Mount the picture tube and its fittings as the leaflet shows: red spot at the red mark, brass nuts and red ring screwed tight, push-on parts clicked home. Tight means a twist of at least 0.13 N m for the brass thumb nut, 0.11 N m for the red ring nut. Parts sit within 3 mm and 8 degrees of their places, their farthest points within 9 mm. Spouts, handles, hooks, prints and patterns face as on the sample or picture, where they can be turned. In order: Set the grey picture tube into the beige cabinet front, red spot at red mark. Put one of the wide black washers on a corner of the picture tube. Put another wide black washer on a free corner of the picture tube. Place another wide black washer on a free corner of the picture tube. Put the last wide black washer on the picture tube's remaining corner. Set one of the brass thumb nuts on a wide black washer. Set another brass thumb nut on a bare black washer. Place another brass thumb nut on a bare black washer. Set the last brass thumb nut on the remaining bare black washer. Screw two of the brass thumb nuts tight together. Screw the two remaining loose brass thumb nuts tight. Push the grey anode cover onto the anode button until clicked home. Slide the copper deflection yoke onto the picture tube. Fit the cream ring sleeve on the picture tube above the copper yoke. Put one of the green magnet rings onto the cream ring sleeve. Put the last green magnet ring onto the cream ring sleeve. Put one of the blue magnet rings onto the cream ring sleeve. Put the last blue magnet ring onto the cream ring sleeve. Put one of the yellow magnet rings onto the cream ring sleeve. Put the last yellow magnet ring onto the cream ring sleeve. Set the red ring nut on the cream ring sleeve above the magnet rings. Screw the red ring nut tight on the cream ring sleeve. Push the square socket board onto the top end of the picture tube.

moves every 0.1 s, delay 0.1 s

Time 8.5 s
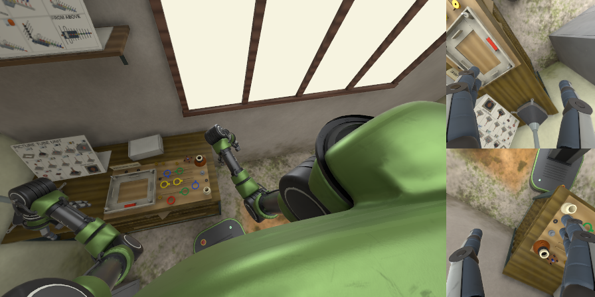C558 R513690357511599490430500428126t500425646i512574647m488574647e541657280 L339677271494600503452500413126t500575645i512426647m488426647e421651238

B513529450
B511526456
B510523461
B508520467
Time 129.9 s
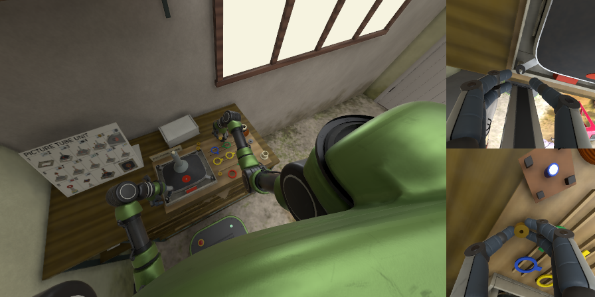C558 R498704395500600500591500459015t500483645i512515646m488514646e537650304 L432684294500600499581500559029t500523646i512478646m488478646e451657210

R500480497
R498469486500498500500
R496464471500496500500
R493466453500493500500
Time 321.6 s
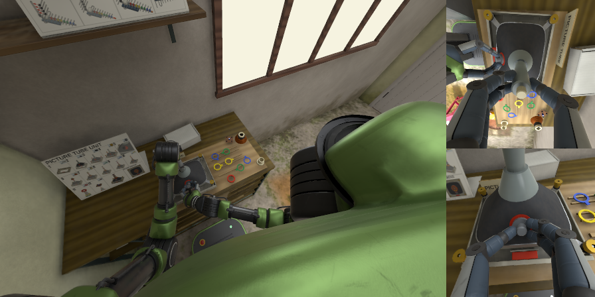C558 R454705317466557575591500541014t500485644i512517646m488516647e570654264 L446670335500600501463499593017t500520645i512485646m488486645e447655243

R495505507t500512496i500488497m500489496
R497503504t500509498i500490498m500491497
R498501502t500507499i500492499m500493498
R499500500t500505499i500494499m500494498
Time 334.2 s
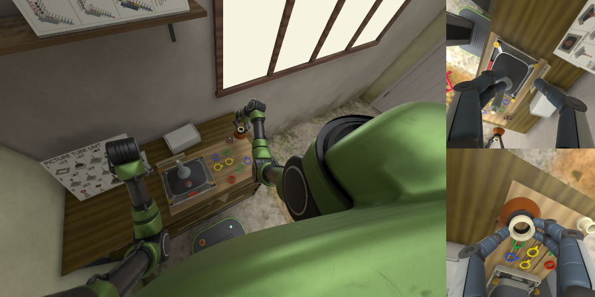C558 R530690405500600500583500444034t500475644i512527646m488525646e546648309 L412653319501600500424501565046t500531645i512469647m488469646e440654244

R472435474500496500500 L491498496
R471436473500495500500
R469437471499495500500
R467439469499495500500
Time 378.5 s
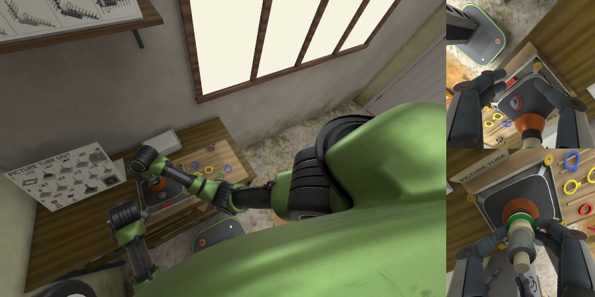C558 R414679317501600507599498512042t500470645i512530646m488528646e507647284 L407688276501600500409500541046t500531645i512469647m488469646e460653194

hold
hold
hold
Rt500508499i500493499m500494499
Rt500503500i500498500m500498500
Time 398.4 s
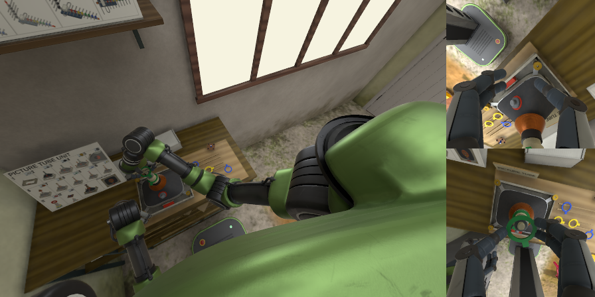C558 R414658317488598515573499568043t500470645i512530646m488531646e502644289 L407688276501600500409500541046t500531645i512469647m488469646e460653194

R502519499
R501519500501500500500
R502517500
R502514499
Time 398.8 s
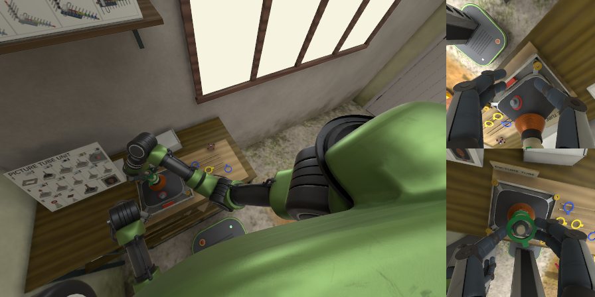C558 R414665317488598516574498567043t500470645i512530646m488531646e505646287 L407688276501600500409500541046t500531645i512469647m488469646e460653194

R502509498
hold
hold
R501500500
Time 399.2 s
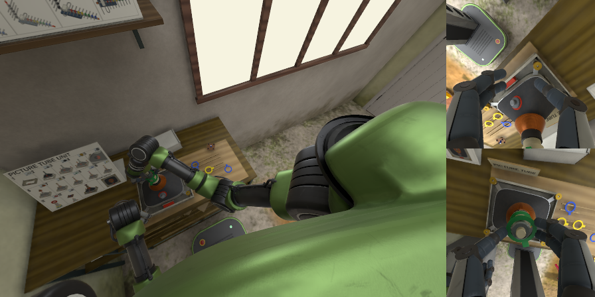C558 R414668317488598516574498567043t500470645i512530646m488531646e506646286 L407688276501600500409500541046t500531645i512469647m488469646e460653194

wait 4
R501501500498500500500
R501503500497500499500
R501505500
R501506500
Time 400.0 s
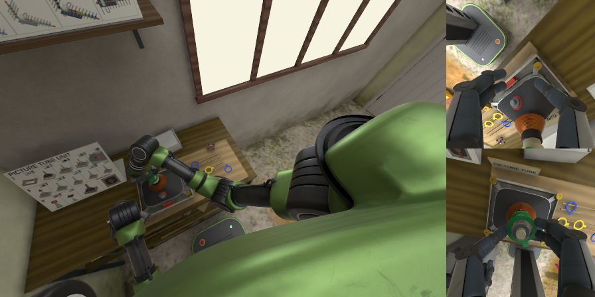C558 R414668317489598514574499567043t500470645i512530646m488531646e506646287 L407688276501600500409500541046t500531645i512469647m488469646e460653194

R501506499
R501505499
R501504500
hold
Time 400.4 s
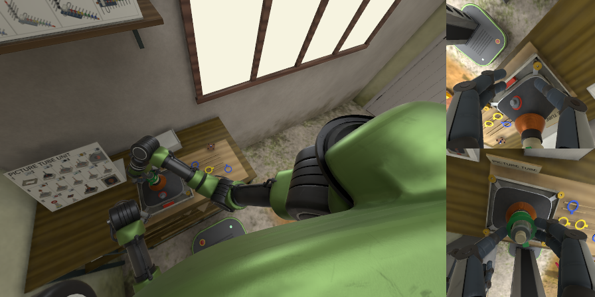C558 R414670317489598514574499567043t500470645i512530646m488531646e506646287 L407688276501600500409500541046t500531645i512469647m488469646e460653194

R500502501
R500501501499500500500
R500501501498500498500
R500500501497500497500
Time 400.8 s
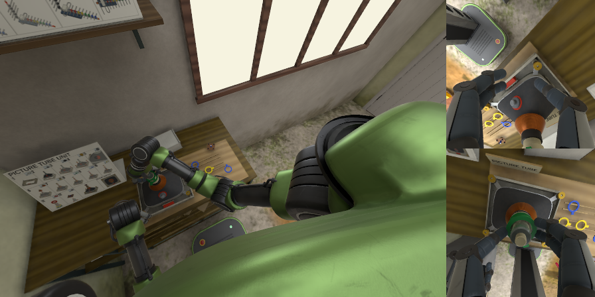C558 R414671317489598513574499567043t500470645i512530646m488531646e506646287 L407688276501600500409500541046t500531645i512469647m488469646e460653194

R500500501496500496500
R500501501495500495500
R500501501495500495500
R501501500495500496500
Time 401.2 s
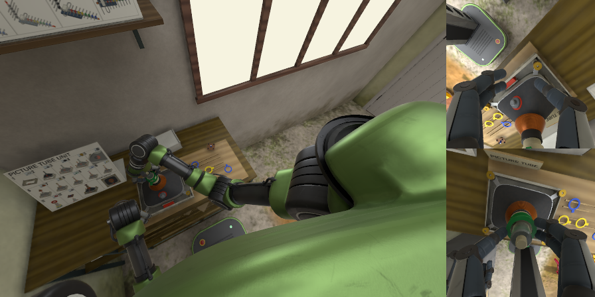C558 R413672318494599508574499567043t500470645i512530646m488530646e503644289 L407688276501600500409500541046t500531645i512469647m488469646e460653194

hold
R502500500498500499500
hold
hold
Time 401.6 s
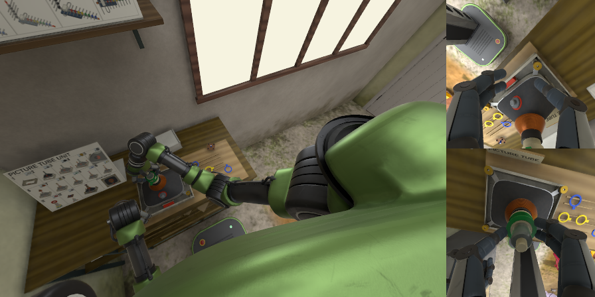C558 R414672317497600505574499567043t500470645i512530646m488530646e502643290 L407688276501600500409500541046t500531645i512469647m488469646e460653194

R501503500498500497500
R500506500497500494500
R500511500497500494500
R501513500
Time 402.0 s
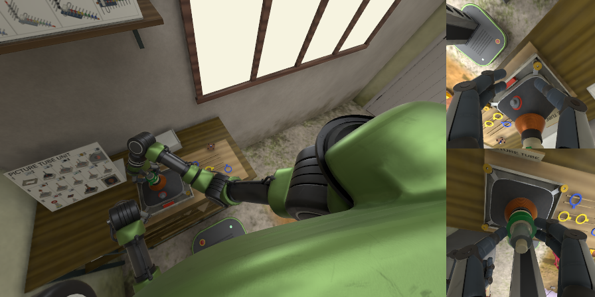C558 R413673318499600503574499567043t500470645i512530646m488530646e501642291 L407688276501600500409500541046t500531645i512469647m488469646e460653194

R501513500
R502512500
hold
hold
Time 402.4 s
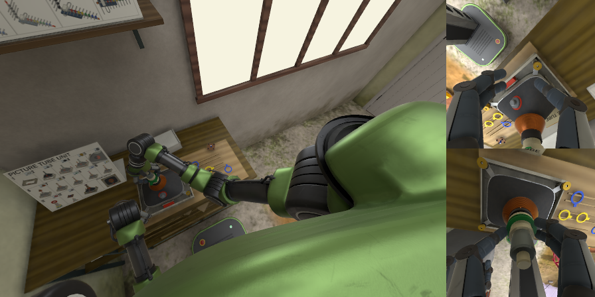C558 R414677317503600501574497567043t500470645i512530646m488530646e500642291 L407688276501600500409500541046t500531645i512469647m488469646e460653194

hold
hold
Rt500507499i500493499m500493499
Rt500502500i500498500m500498500
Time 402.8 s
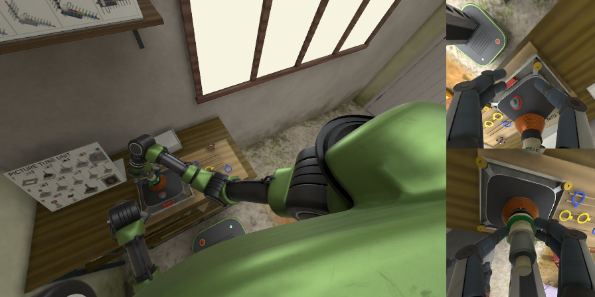C558 R414678318503600501574497567043t500470645i512529646m488530646e500642291 L407688276501600500409500541046t500531645i512469647m488469646e460653194

Rt500499500i500501500m500501500
Rt500498500i500502500m500502500
Rt500497500i500504500m500504500
Ri500503500m500503500
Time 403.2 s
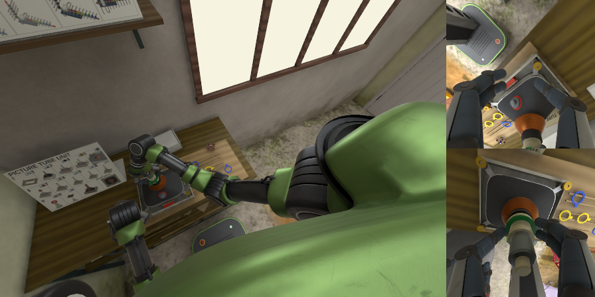C558 R414678318503600501574497567047t500468645i512531646m488532646e500642291 L407688276501600500409500541046t500531645i512469647m488469646e460653194

Rm500501500
Rt500499500
Rt500499500i500501500m500501500
Rt500499500
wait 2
R501491499t500499500i500501500
R503483498500499501500
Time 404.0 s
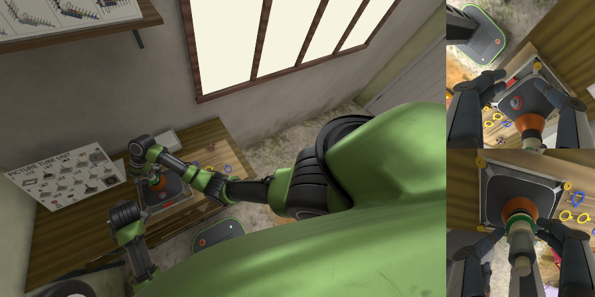C558 R414678318503600501574497567052t500465645i512534646m488534646e500642291 L407688276501600500409500541046t500531645i512469647m488469646e460653194

R513477493500493501500
R527479490500487502500
R543492495501481503500
R554507506503478505500
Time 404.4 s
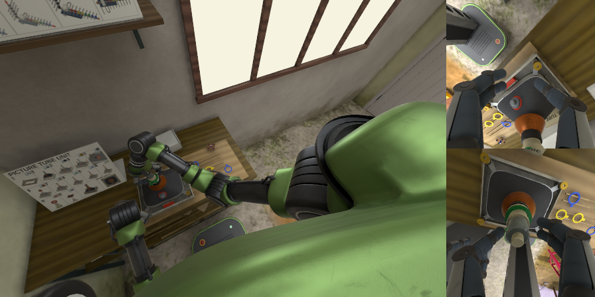C558 R418672316501600502568498573053t500465645i512534646m488535646e502643290 L407688276501600500409501541046t500531645i512469647m488469646e461653194

R558519520504477507500
R557525531506479508500
R555527538508481509500
R552527541510482509500
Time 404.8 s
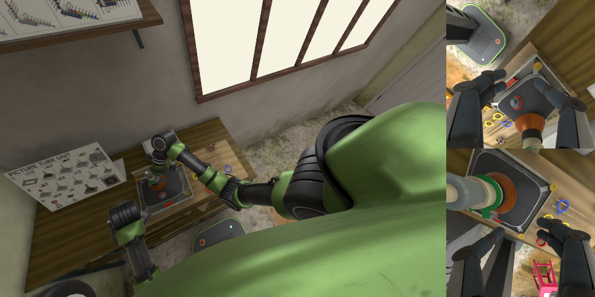C558 R435678322492599506548498587053t500465645i512534646m488535646e514649289 L407688276501600500409500541046t500531645i512469647m488469646e460653194

R549529543511483509500
R545531545512482507500
R539536546513481504500
R533540546512480501500
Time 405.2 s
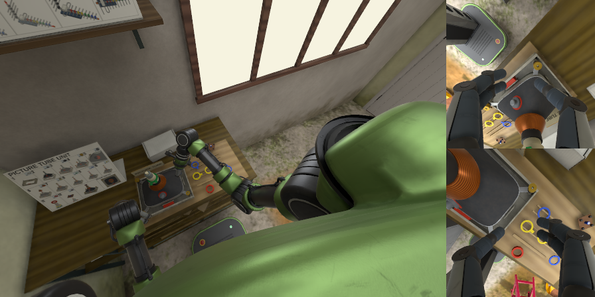C558 R450687336480597515531491595053t500465645i512534646m488535646e526653287 L407688276501600500409500541046t500531645i512469647m488469646e460653194

R523546545510478497500
R513550543508477494500
R503550537504478492500
R496548530500480491500
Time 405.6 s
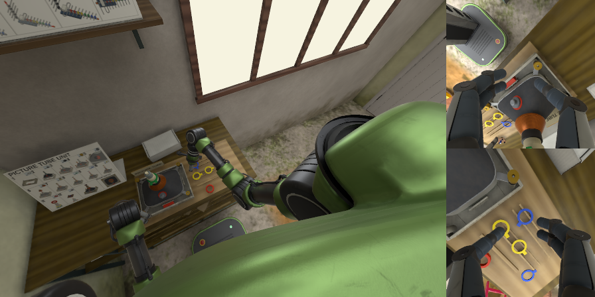C558 R457702351479596520507481598053t500465645i512534646m488535646e527653290 L407688276501600500409500541046t500531645i512469647m488469646e460653194

R494540520493486488500
R495531512488491485500
R497522506487496484500
R499516502488498486500
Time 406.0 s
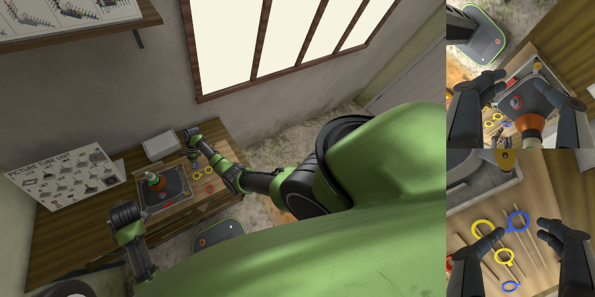C558 R456716358491599508489491599053t500465645i512534646m488535646e514643306 L407688276501600500409500541046t500531645i512469647m488469646e460653193

R500510500492500491500
R501505499495500495500
hold
R502500498499500499500
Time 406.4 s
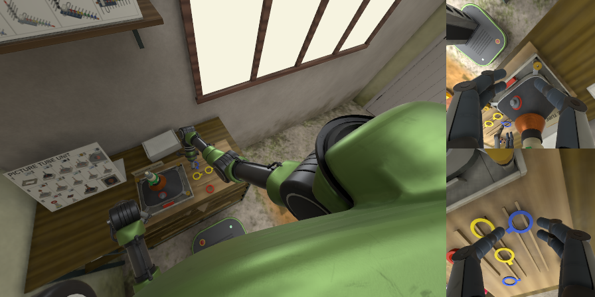C558 R456719358500600500488500599053t500465645i512534646m488535646e508636313 L407688276501600500409500541046t500531645i512469647m488469646e460653193

R501499499
hold
hold
hold
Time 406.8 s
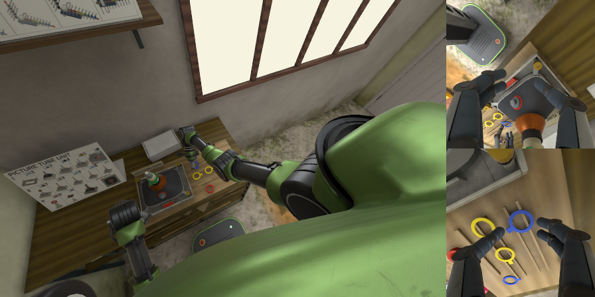C558 R456719358500600500488500599053t500465645i512534646m488535646e508636313 L407688276501600500409500541046t500531645i512469647m488469646e460653193

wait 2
R501506499
R501513500
R501518500
R501518500
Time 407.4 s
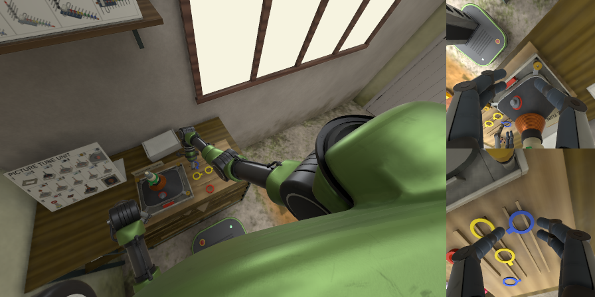C558 R456722358500600500488500599053t500465645i512534646m488535646e506634315 L407688276501600500409500541046t500531645i512469647m488469646e460653193

R501515500
R501511499
R501506499
hold
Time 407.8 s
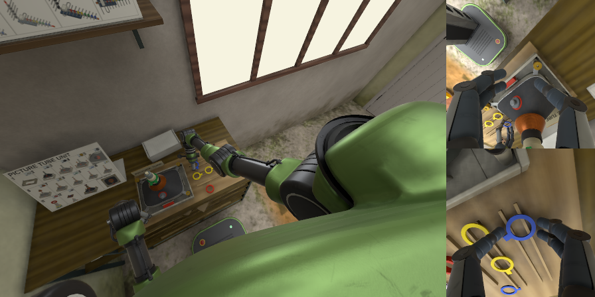C558 R456726358500600500488500599053t500465645i512534646m488535646e504631317 L407688276501600500409500541046t500531645i512469647m488469646e460653193

R501501499
hold
hold
Rt500499501i500501501
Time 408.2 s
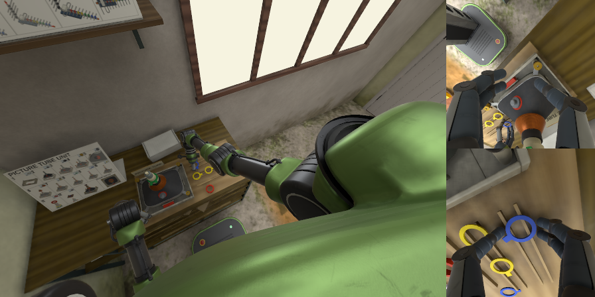C558 R456727358500600500488500599053t500465645i512534646m488534646e504631318 L407688276501600500409500541046t500531645i512469647m488469646e460653194

hold
Rm500501501
hold
Rt500499500i500502500
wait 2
R501500498t500505500i500495500m500495500
R501499498i500495500
Ri500495500
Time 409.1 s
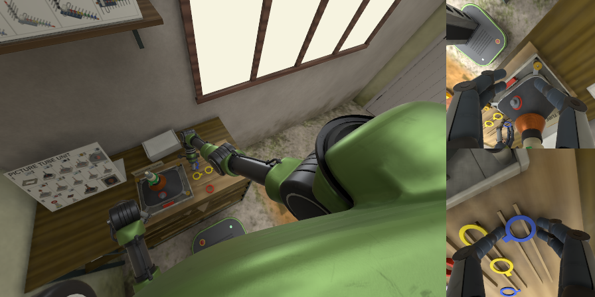C558 R456727358500600500488500599049t500466646i512532647m488533647e504631317 L407688276501600500409500541046t500531645i512469647m488469646e460653194

Rt500505500i500495500m500495500
Rt500501500i500499500m500494500
hold
Rt500504499i500497499m500498499
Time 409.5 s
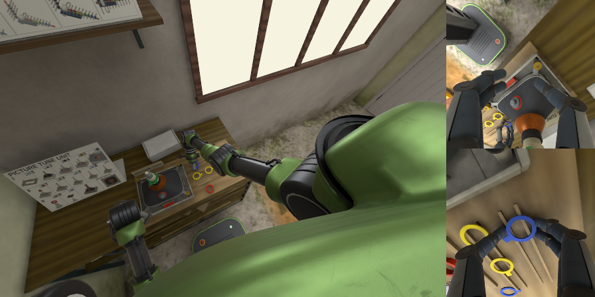C558 R456727358500600500488500599046t500468646i512531647m488530647e504631317 L407688276501600500409500541046t500531645i512469647m488469646e460653193

Rt500509498i500494499m500495499
R501495499t500513497i500491498m500492498
R501488499i500491498m500491498
R498478497500501500500i500490498
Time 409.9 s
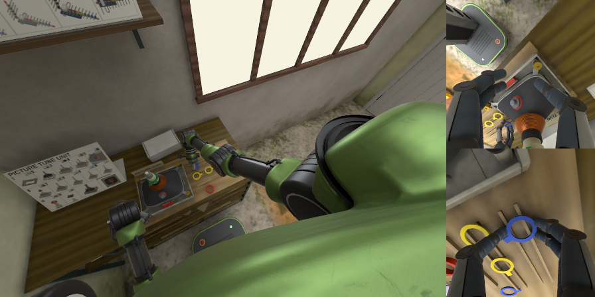C558 R456726358500600500488500599043t500470645i512530647m488530647e505632316 L407688276501600500409500541046t500531645i512469647m488469646e460653193

R494469492500503501500m500490498
R486467484500507502500
R478471475500511503500
R475479472499512503500
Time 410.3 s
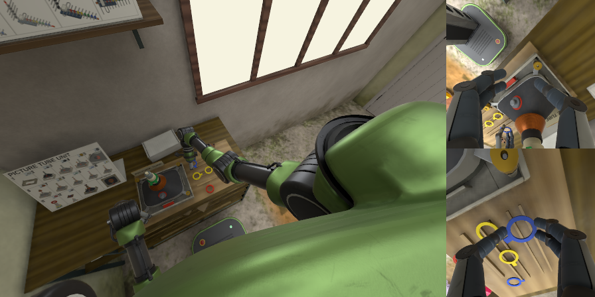C558 R453717355499600500493500600043t500470645i512529647m488530647e508637312 L407688276501600500409500541046t500531645i512469647m488469646e460653193

R478485475499510503500
R484491483499507502500
R492495491
R497498496500502501500
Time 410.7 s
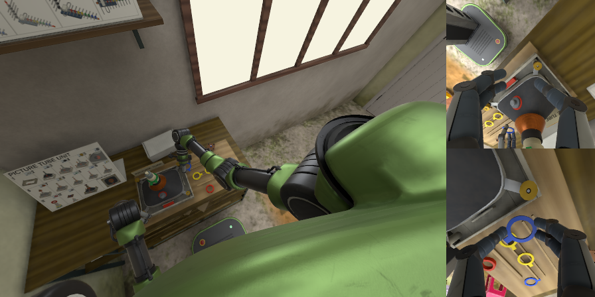C558 R446713348496600500503500600043t500470645i512529647m488530647e509641306 L407688276501600500409500541046t500531645i512469647m488469646e460653194

hold
hold
R501499499
L501499499
R501495499e499495501 L501495499e500496501
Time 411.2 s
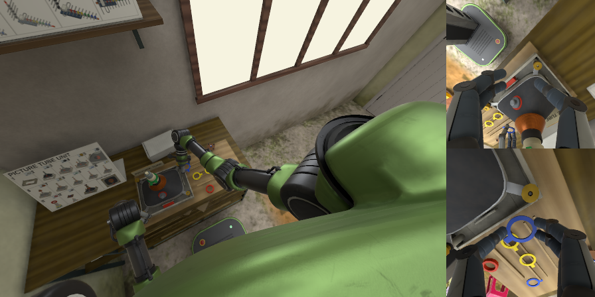C558 R446712348496600500504500600043t500470645i512529647m488530647e509641305 L407688276501600500409500541046t500531645i512469647m488469646e460653193

R501487499e499487501 L501488499e500488501
R501478499e499479501 L501478500e499480501
R501469499e500474500 L501469499e499475502
R501466499e500472500 L501466499e499473502
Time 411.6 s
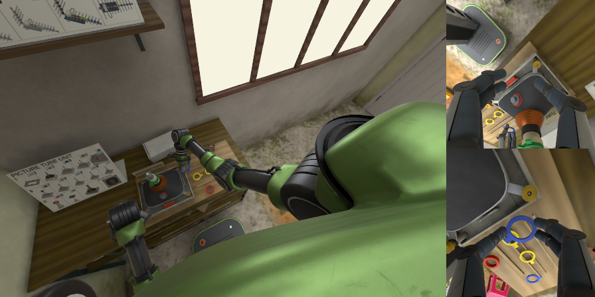C558 R446712348496600500504500600043t500470645i512529647m488530647e509642305 L407688276501600500409501541046t500531645i512469647m488469646e460654193

R501467499e500471500 L501467499e499473502
R501470500e499471501 L501469500e499472502
R501471500e499471501 L501471500e499472501
R501471500e499471501 L501471500e499472501
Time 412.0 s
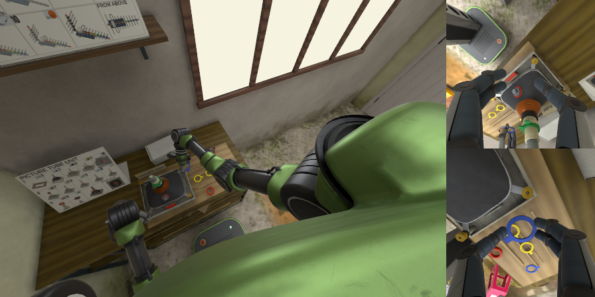C558 R446711348496600500504500600043t500470645i512529647m488530647e509642305 L407686276501600500409500541046t500531645i512469647m488469646e460654194

R501474499e499471501 L501475499e500472500
R501482499e498474502 L501482499e501475499
hold
R501496499
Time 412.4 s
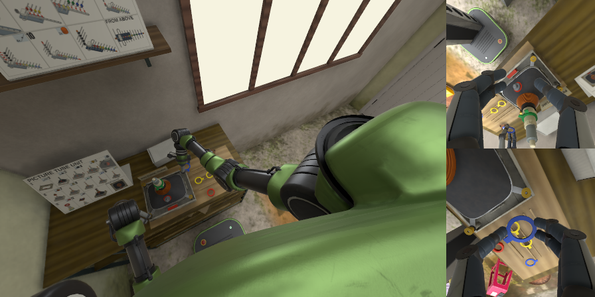C558 R446712348496600500504500600043t500470645i512529647m488530647e509642305 L407687276501600500409500541046t500531645i512469647m488469646e460654194

hold
hold
R499492497500502501500
R496484494501504501500
R492471489501508503500
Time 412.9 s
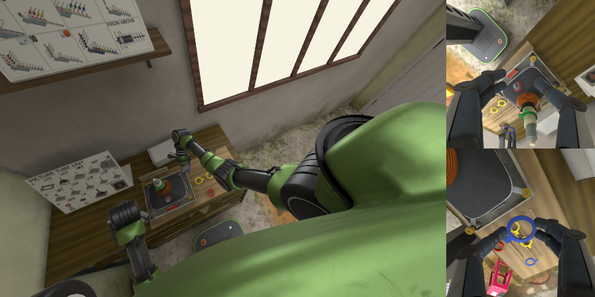C558 R446712348495600500505500600043t500470645i512529647m488530647e509641305 L407688276501600500409500541046t500531645i512469647m488469646e460653193

R489460486501511504500
R485451482501514504500
R482446479501516504500
R478446474501517504500
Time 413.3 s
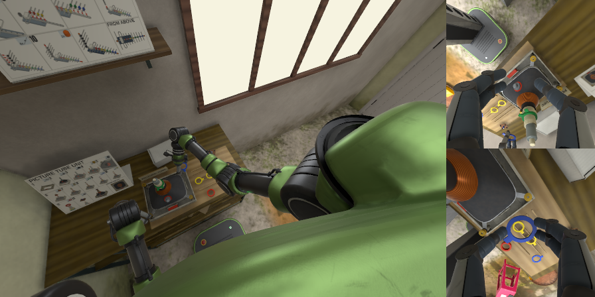C558 R442701344492600502515499599043t500470645i512529647m488530647e512644301 L407688276501600500409500541046t500531645i512469647m488469646e460653193

R474449470500517504500
R468460464500515503500
R463471459500513503500
R460476456501512503500
